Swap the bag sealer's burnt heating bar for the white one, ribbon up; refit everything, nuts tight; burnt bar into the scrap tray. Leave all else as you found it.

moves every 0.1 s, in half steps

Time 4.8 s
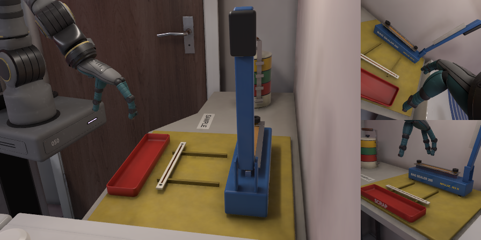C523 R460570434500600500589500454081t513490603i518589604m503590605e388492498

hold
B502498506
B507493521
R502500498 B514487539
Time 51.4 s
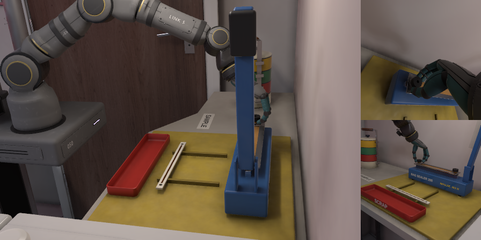C523 R542594471499600502567502426025t512521604i518560605m504558605e448522494

R501496504494586499500t501499500i500496500m500496501
Ri500496500
R500496502498516500500t502506499i500499500m500501500
R500494500500496500500t502514497i500495499m500499499
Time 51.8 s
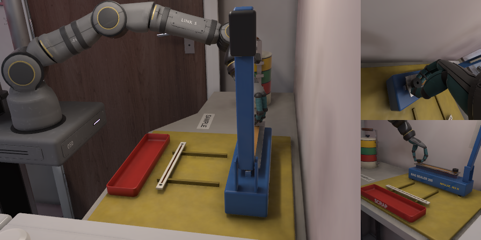C523 R542594471500600500536500407023t512520605i518556605m504555606e453531498

R500494500500458500500t501514497i500495498
R500494498500420500500t501511497i500494498
R497496496500402500500t501514497i500491498m500497499
R498496498500406500500t501516495i499491497m500496498
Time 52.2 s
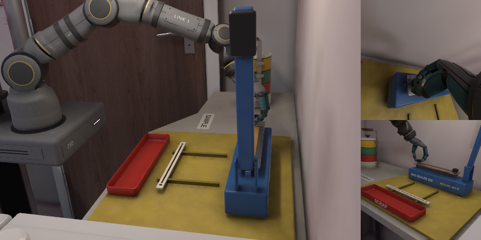C523 R542594471500600500565500424020t513523604i518556605m504555605e449522496

R500494498500436498500t500518495i499489497
Rt500519494i499487496m500495499
Rm500495499
Rt501519493
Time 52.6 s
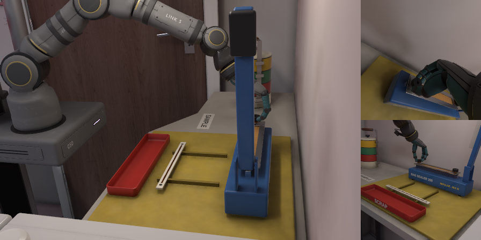C523 R542593472500600500583500444018t512524605i518556605m503554605e446518491

hold
hold
R500494498
R500492498
hold
hold
R500492498
Rt500519494m501495498
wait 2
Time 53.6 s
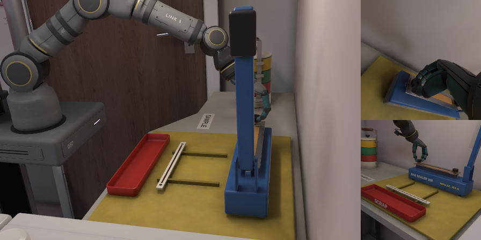C523 R542593472500600500583500444018t512524604i518556605m503554605e446518491

R500494498
R497498496t500518494i499489496m500496498
hold
Rt500516495i499490497
R500496498500500502500t501517494
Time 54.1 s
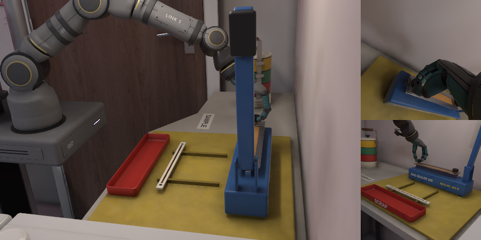C523 R542593471501600500583499444019t511524604i518555605m504554605e446518491

Rt501519493i499488496
Rm500495498
Rt501520493
R497496496500490500500
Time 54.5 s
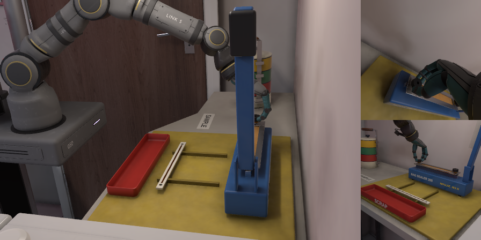C523 R542593472500600500583500445018t511524604i518555605m503554605e446518491

R498498498500476500500
R500498498500454500500
R500498498500430500500
R500498498500418500500
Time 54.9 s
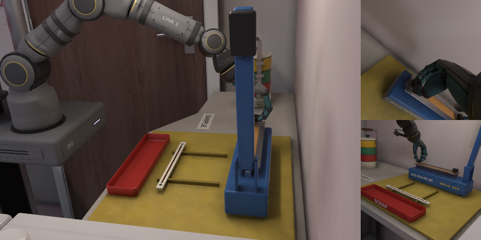C523 R542594472500600500595500470018t511524604i518555605m503554605e445517485

R500496498502418500500
R500496498502438500500
R500496498502462498500
hold
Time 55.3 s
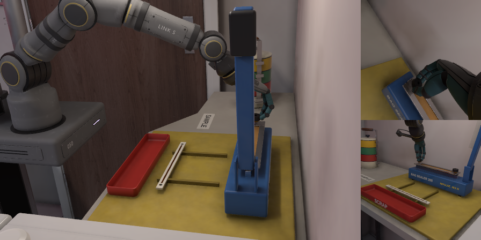C523 R542593471500600500600500503018t510524604i518555605m503554605e443519471

hold
hold
hold
hold
hold
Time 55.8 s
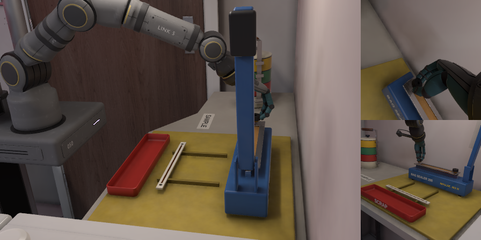C523 R542593471500600500600500504018t509524604i518555605m503554605e442519470

Rt504519494
R500502500
hold
hold
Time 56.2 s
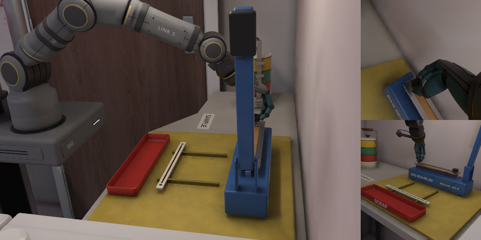C523 R542593472500600500600500504018t510524604i518555605m503554605e442519470

hold
R496488503
R489478508
R467476525
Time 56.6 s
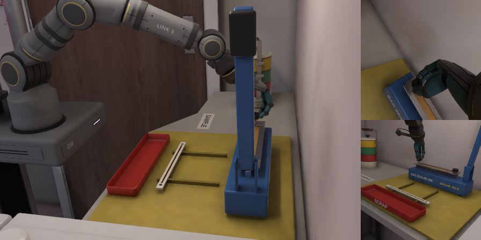C523 R541591472500600500600500504018t510524604i518556605m503554605e442518470

R446482545
R427488562
R416496572
R416514572
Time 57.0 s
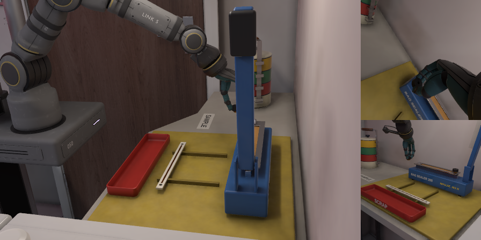C523 R529590483501600500600499504018t510524604i518556605m503554605e434509475

R423538564500500502500
R444572545
R467596525
R485598508
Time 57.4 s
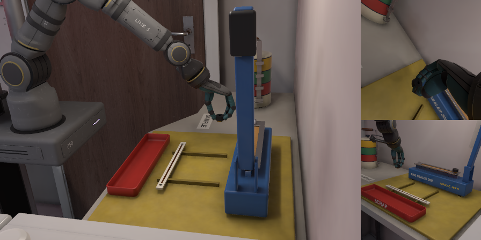C523 R521602491500600500600500504018t510524604i518556605m503554605e432505482

R494584501
R498556498
R500532500
R500514500
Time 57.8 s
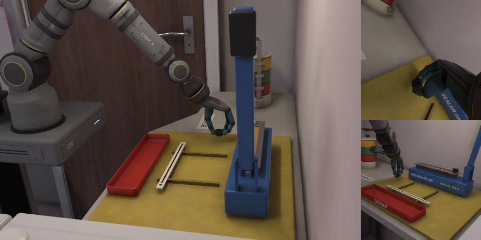C523 R520612491500600500600500504018t510524604i518556605m503554605e438510484

hold
R500502498
hold
hold
hold
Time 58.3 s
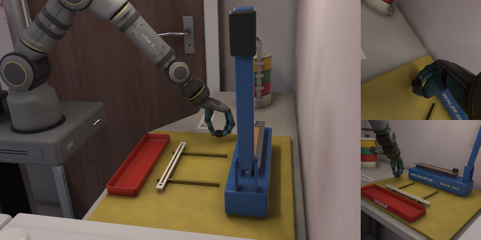C523 R520612491500600500600500504018t510524604i518556605m503554605e438510484

R500510498
R500520498
R500526498
R500522500
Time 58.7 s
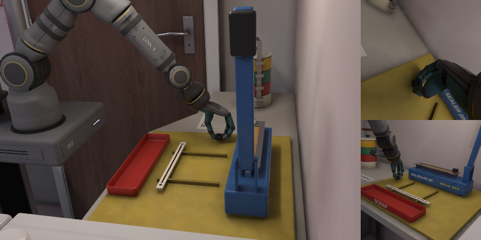C523 R520615491500600500600500504018t510524604i518556605m503554605e440511485

R500514500
Rt503514496i499490497m501495498
Rt501505499i500497499m500498499
Rt500499500i500501500m500501500
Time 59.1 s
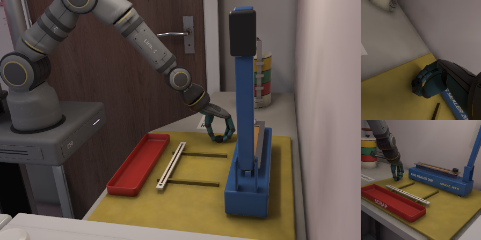C523 R520617491500600500600500504021t511523604i518557605m503555605e441512485

Ri500501500m500502500
Rt500499500i500502500m500502500
Rt500498500i500502500m500503500
Rt500493500i500506500m500506500
Rt501493500i500506500
Rt502495500i500504500
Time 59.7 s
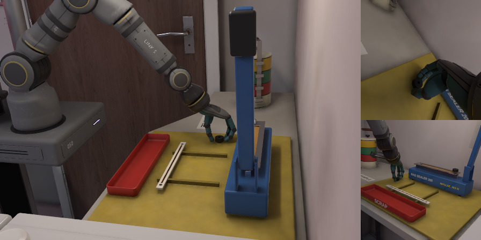C523 R520617491500600500600500504029t510519604i518561605m503560605e441512485

Ri500501500
Rt501500500i500499500
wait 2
R500480500
R500460500500504500500
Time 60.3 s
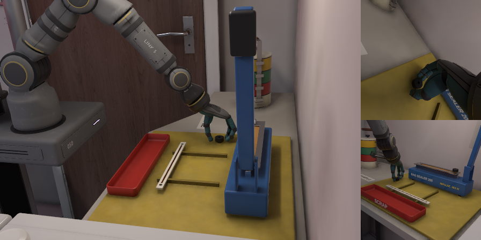C523 R520617491500600500600500504034t512516604i518563605m503562605e441512485

R500428498500514500500
R500406498500524500500
R501386496500534500500
R502378488500538500500
